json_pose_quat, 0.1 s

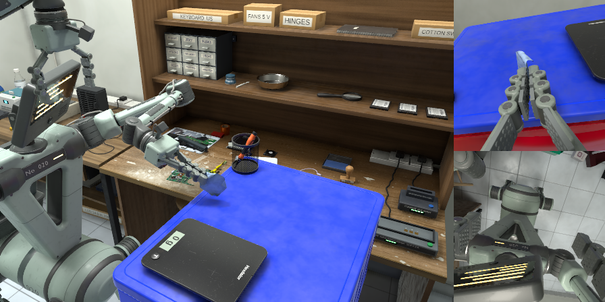R 333 -24 559, 0 0 -100, 0 -100 0, 116. L 616 95 344, 95 -6 -31, -4 -100 7, 1. Camera 1027 -558 838, -41 78 -48, 89 46 0
{"right": {"position": [0.333, -0.024, 0.559], "rotation": [0.001, -1.000, 0.001, -0.001], "gripper": 0.116}, "left": {"position": [0.616, 0.095, 0.344], "rotation": [0.037, 0.810, 0.004, 0.585], "gripper": 0.001}}

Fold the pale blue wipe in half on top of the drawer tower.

{"left": {"position": [0.626, 0.093, 0.346], "rotation": [0.162, 0.791, 0.175, 0.563], "gripper": 0.000}}
